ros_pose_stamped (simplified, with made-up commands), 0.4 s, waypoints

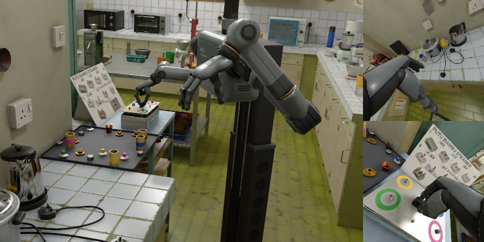R 215 -599 127, 3 -3 -100, 83 -56 4, 11, tips 18 33 123, 25 61 125, 6 60 125, -14 43 56. L 381 470 458, 0 0 -100, -100 0 0, 96, tips 17 13 122, 29 -106 123, 6 -107 125, -18 -107 121. Base. Camera 879 1476 791, -38 -87 -33, -92 38 5
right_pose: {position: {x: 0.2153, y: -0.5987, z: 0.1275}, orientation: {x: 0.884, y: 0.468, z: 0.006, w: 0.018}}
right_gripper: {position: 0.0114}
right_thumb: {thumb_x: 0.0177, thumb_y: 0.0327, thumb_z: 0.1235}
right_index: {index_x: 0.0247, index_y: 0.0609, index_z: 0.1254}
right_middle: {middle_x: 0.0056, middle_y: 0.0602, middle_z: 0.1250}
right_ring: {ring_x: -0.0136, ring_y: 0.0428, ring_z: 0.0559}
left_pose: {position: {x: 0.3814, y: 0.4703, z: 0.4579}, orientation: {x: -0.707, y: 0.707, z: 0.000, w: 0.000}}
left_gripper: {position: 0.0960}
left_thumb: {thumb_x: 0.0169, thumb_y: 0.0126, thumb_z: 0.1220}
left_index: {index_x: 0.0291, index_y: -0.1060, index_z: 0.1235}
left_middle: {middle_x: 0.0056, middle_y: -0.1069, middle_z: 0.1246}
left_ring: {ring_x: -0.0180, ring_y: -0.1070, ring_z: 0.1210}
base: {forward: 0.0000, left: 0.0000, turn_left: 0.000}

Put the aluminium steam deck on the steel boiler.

right_pose: {position: {x: 0.2157, y: -0.5989, z: 0.1197}, orientation: {x: 0.881, y: 0.472, z: 0.010, w: 0.027}}
right_gripper: {position: 0.0000}
right_thumb: {thumb_x: 0.0216, thumb_y: 0.0598, thumb_z: 0.1124}
right_index: {index_x: 0.0239, index_y: 0.0444, index_z: 0.1192}
right_middle: {middle_x: 0.0056, middle_y: 0.0457, middle_z: 0.1173}
right_ring: {ring_x: -0.0135, ring_y: 0.0429, ring_z: 0.0558}
left_pose: {position: {x: 0.3811, y: 0.4715, z: 0.4575}, orientation: {x: -0.707, y: 0.707, z: 0.000, w: 0.000}}
